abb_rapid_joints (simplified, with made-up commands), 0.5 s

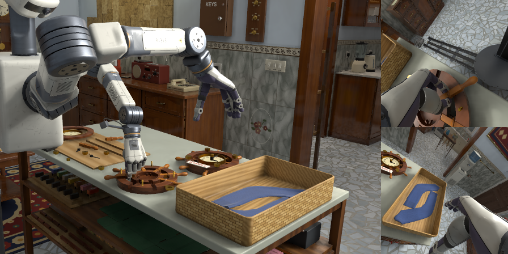R joints 27 119 -17 116 107 -54 18, 435 -448 353, 0 0 -100, 100 0 0, 96, tips 15 -12 123, 21 106 124, 4 106 125, -13 107 122, -28 104 102. L joints 97 18 -123 108 96 -38 -20, 390 0 37, 3 26 -96, 22 94 26, 2, tips 16 -34 124, 16 -58 125, 7 -45 63, -10 -43 56, -22 -41 51. Torso joints 712. Base. Camera -231 -1323 599, 54 80 -25, 83 -55 3
T_ROB_R: MoveAbsJ [26.6,118.9,-17.4,115.6,107.3,-53.6,18.2], v10, fine, tool0;
T_ROB_R: g_MoveTo 96.0;
T_ROB_R: Set_thumb [14.9,-12.0,123.1];
T_ROB_R: Set_index [21.1,105.6,124.2];
T_ROB_R: Set_middle [3.9,106.3,125.3];
T_ROB_R: Set_ring [-12.6,106.7,121.6];
T_ROB_R: Set_little [-28.1,104.4,102.2];
T_ROB_L: MoveAbsJ [96.7,18.4,-123.0,108.4,96.2,-38.3,-19.8], v10, fine, tool0;
T_ROB_L: g_MoveTo 2.5;
T_ROB_L: Set_thumb [15.7,-34.5,124.4];
T_ROB_L: Set_index [16.1,-58.4,125.4];
T_ROB_L: Set_middle [6.8,-45.5,62.8];
T_ROB_L: Set_ring [-10.0,-42.8,55.6];
T_ROB_L: Set_little [-22.0,-41.5,50.5];
Set_torso [711.5];
Set_base [0.0,0.0,0.0];

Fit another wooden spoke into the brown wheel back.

T_ROB_R: MoveAbsJ [26.8,118.8,-17.5,115.5,107.4,-53.6,18.0], v10, fine, tool0;
T_ROB_L: MoveAbsJ [87.0,29.4,-116.3,107.7,105.1,-33.2,-39.4], v100, fine, tool0;
T_ROB_L: g_MoveTo 0.1;
T_ROB_L: Set_thumb [17.3,-46.2,121.1];
T_ROB_L: Set_index [17.6,-47.6,121.1];
T_ROB_L: Set_middle [6.8,-44.6,63.4];
T_ROB_L: Set_ring [-10.1,-43.0,55.4];
T_ROB_L: Set_little [-21.7,-41.5,50.4];
Set_base [0.0,-0.2,0.0];
